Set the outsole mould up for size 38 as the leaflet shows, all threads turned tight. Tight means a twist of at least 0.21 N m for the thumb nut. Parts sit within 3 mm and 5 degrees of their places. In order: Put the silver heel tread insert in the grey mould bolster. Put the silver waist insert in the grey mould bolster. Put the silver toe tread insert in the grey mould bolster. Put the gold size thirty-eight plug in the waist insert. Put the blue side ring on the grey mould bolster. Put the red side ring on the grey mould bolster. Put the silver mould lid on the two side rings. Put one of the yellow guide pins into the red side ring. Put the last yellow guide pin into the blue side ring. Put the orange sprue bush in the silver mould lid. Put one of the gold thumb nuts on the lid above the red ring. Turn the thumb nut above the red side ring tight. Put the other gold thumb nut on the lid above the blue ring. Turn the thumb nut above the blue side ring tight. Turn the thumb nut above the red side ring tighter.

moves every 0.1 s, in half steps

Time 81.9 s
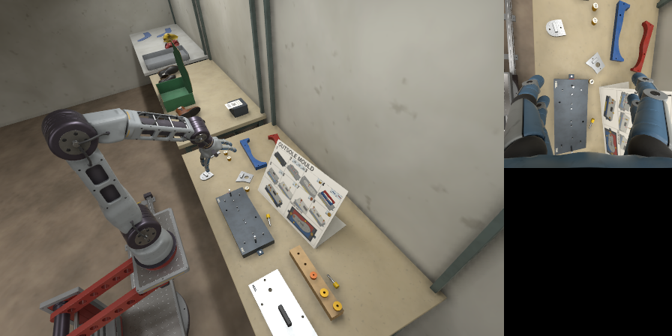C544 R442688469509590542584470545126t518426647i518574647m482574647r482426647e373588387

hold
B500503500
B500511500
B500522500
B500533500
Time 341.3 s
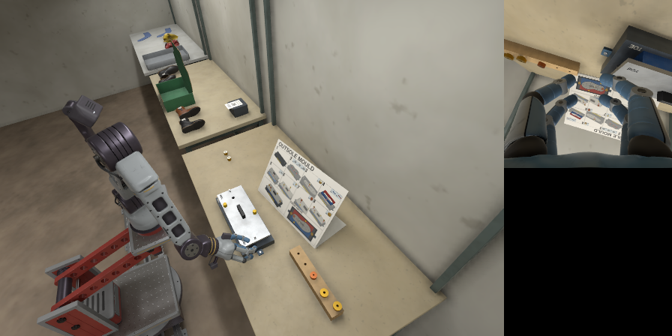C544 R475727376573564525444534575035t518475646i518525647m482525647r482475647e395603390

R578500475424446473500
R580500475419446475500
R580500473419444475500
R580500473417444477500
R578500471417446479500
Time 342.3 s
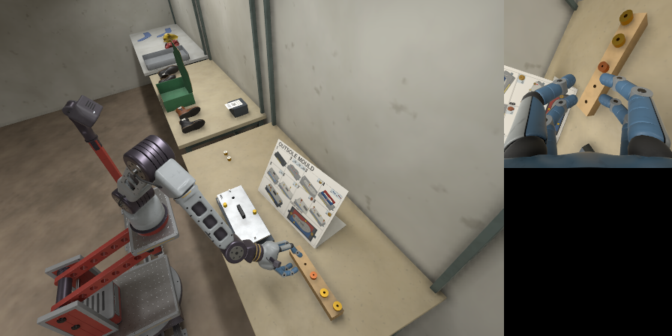C544 R517727362581559508468555423035t518475646i518525647m482525647r482475647e415616389

R580502473419450487500
R576508475423454489500
R566522478430460491500
R543534485452472495500
R523540491474484496500
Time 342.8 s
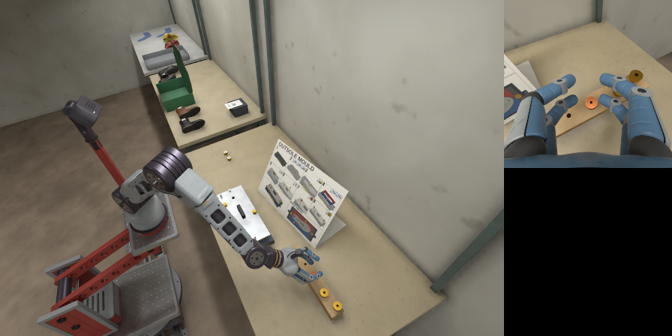C544 R533732356583555503501503400035t518475646i518525647m482525647r482475647e425626387

R508528497488494497500
R502512500496498500500
hold
hold
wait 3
R500500502
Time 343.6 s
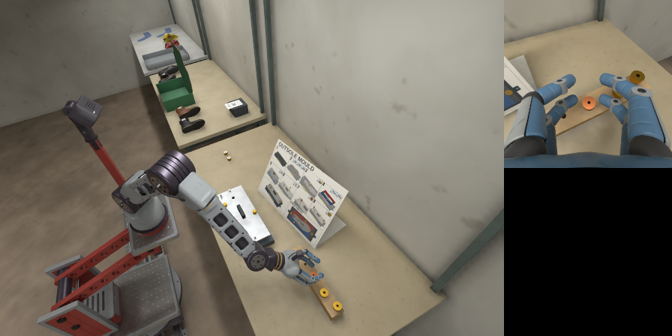C544 R533735356583555502503500400035t518475646i518525647m482525647r482475647e427629386

hold
hold
hold
R502504498502498502500
R502512496502498504500
R502524498502498504500
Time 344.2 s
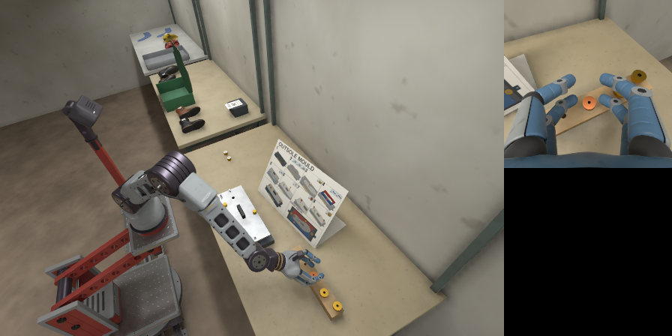C544 R533736356583556504504501400035t518475646i518525647m482525647r482475647e428629385

R502532500
R500530500
R500520500
R500508500
hold
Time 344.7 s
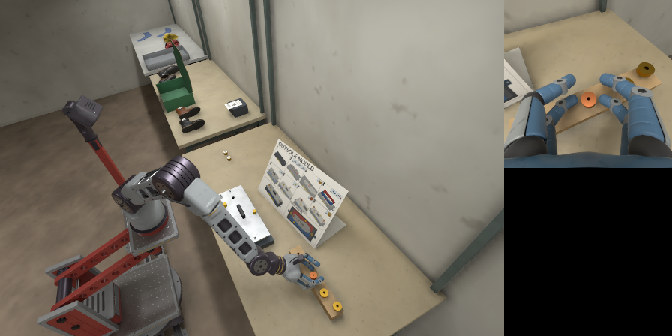C544 R534742356582557504504501400035t518475646i518525647m482525647r482475647e430633384

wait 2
Rm500493500r500507500
hold
Rm500494500r500506500
hold
Rm500496499r500503499
Rm500494499r500505499
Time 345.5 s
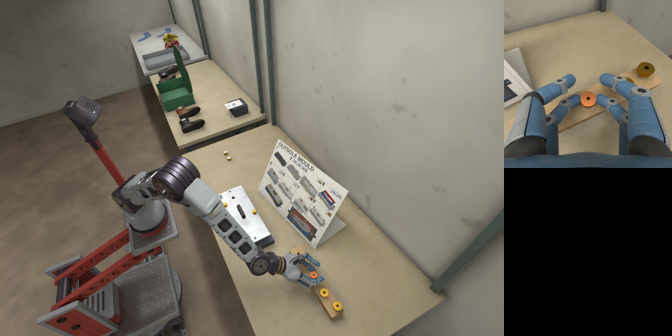C544 R534742356582557504504501400035t518475646i518525647m482520647r482480647e430633384

Rm500492499r500507498
Rm500491498r500508498
Rm500490498r500509498
Rm500490497r500510497
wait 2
R500488500
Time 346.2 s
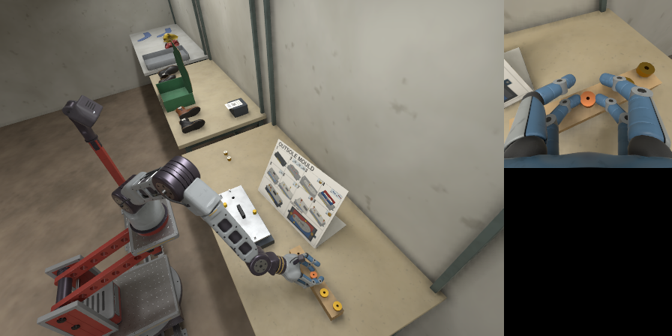C544 R534741356582557504504501400035t518475646i518525647m482518647r482481647e430633384

R496472504500498500500
R485442519498492500500
R467420538496482500500
R444410566492468499500
R422424591492458501500
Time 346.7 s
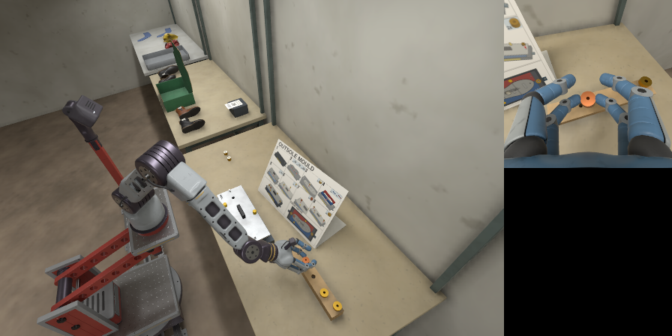C544 R525724367581557515520497402035t518475646i518525647m482518647r482481647e421621388

R411450606492452503500
R409478608494450504500
R409494610496448502500
R407500612496446502500
R409500612498446502500
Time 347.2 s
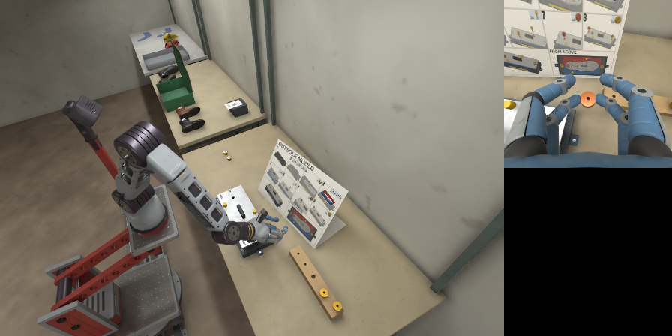C544 R501720396566560544560492421035t518475646i518525647m482518647r482481647e409608396

R409500610498446502500
R409502610500446502500
R409502612502446502500
R411502612504448504500
R409500612504448504500
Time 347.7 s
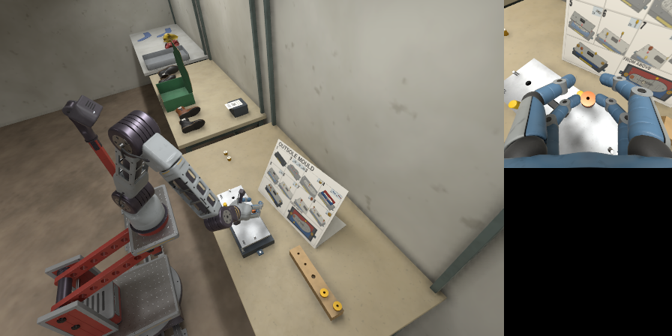C544 R476720425539561569589493456035t518475646i518525647m482518647r482481647e405603403

R411500612506446504500
R411504610508446505500
R417522605508450505500
R424542593508456505500
R448550567506470502500
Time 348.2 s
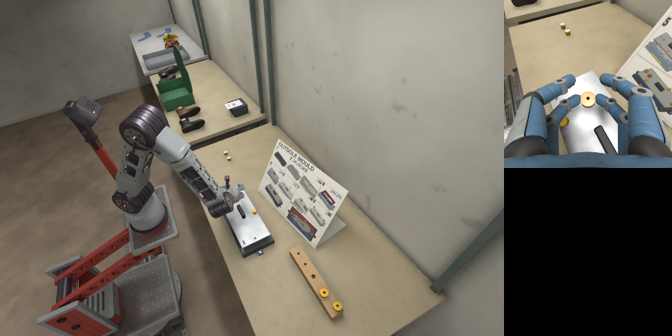C544 R454726452505558582600498496035t518475646i518525647m482518647r482481647e409604412

R470542536504484502500
R489524515
hold
R500500500500498500500
hold
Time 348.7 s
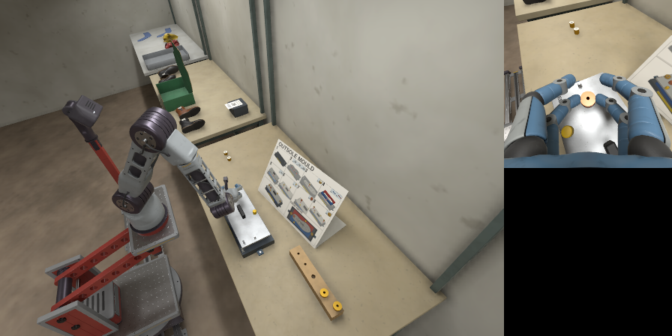C544 R451730455501557582600498501035t518475646i518525647m482518647r482481647e414608413

hold
R500500500
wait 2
R500502500
R500506500500500502500
R500512500
R500516500
R500520500
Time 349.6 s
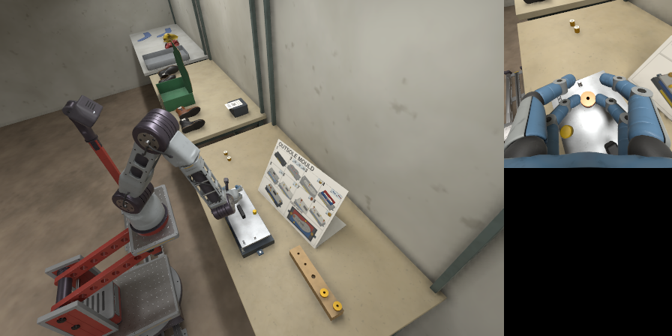C544 R451732455500557582600499501035t518475646i518525647m482518647r482481647e417609412

R500520500
R500514500
R500506500
hold
R500502500
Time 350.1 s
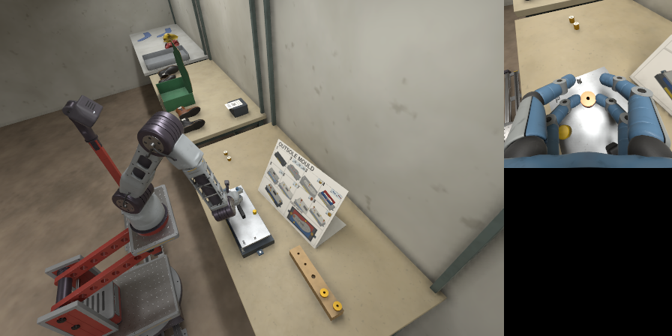C544 R452735455500557582600499501035t518475646i518525647m482518647r482481647e419611411

hold
hold
Rm500500499r500501500
Rm500500499
Rm500499500r500499500
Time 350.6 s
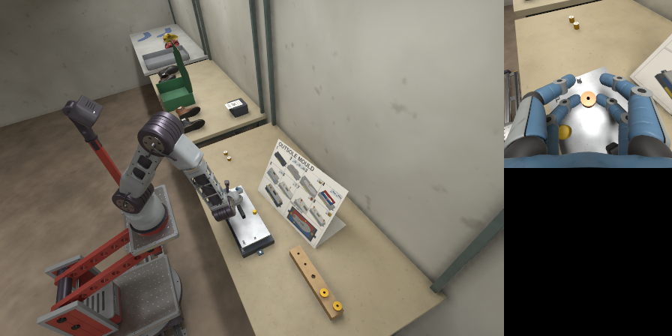C544 R452735455500557582600499501035t518475646i518525647m482520647r482481647e419611411

Rt500499500i500501500m500499500
Rt500498500i500502500m500500501r500499500
Rm500501500r500499500
Rt500496500i500504500m500503500r500497500
Rt500498500i500502500
Ri500501500m500503499r500496499
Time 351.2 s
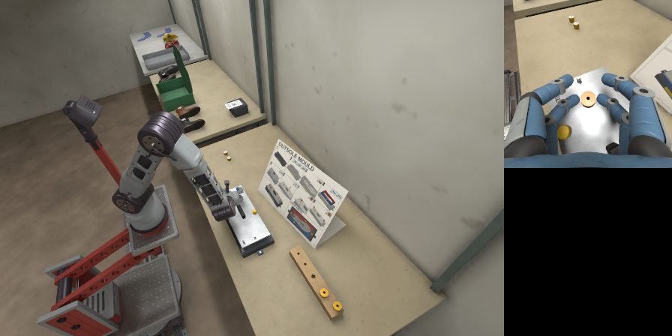C544 R452735455500557582600499501042t518471646i518529647m482522648r482477647e419611411

Rt500501500i500499500m500505499r500494499
Rt500502500m500505499r500495500
Rr500497500
hold
hold
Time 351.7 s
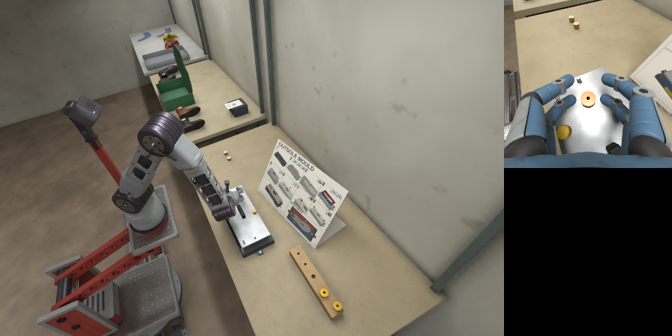C544 R452735455500557582600499501039t518473646i518528647m482528647r482472647e419611411

R500484500
R502466500498500500500
R509448493496492496500
R519444479492482493500
R539460452485460485500
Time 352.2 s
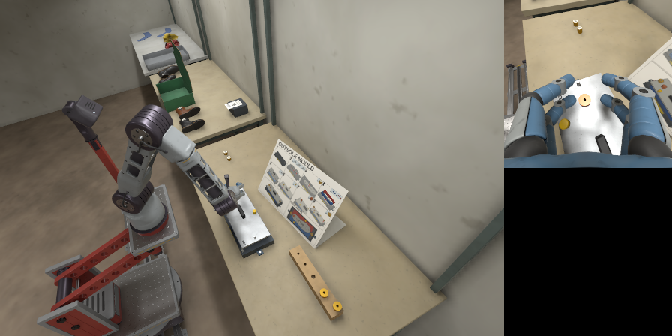C544 R454725452495560580599496510039t518473646i518528647m482528647r482472647e412606413

R559482430477438476500
R574496413472422472500
R580496407470414470500
R582498405470410468500
R580500405472408470500
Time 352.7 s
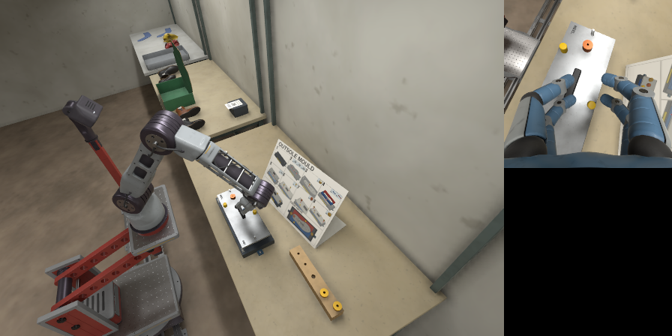C544 R472724428467582546564483575039t518473646i518528647m482528647r482472647e420612414

R578500405472408474500
R578500405471406476500
R578498407471404478500
R578500407471404480500
R576502407471404484500
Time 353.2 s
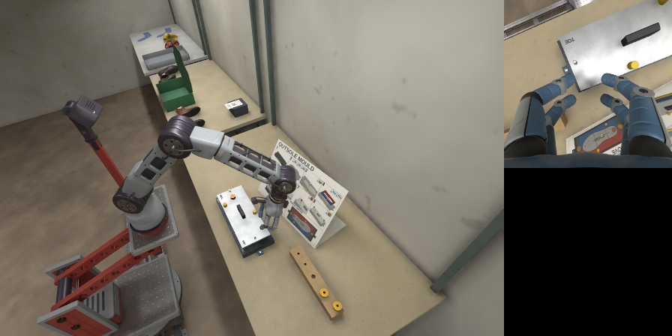C544 R492724402468595494484501599039t518473646i518528647m482528647r482472647e429619417

R574502407469402488500
R574502407468402492500
R572502404466404496500
R572504404464404500500
R572504406464404502500
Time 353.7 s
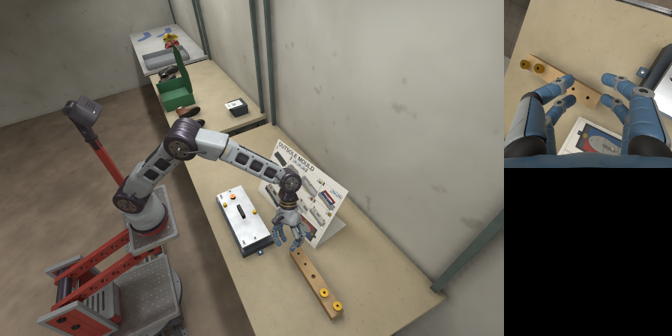C544 R512724376497587451417525549039t518473646i518528647m482528647r482472647e433622417

R570504406462404506500
R570506404459406509500
R570508404455408513500
R568512402453410515500
R562530412455420517500
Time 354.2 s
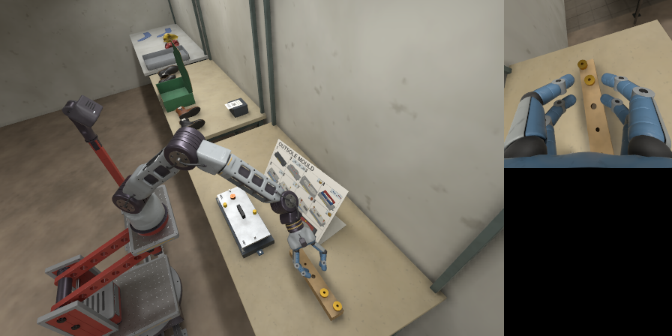C544 R532724349537566435408517465039t518473646i518528647m482528647r482472647e434626410

R553552423459430517500
R538558446471450512500
R520548469484472507500
R509530489492488503500
hold
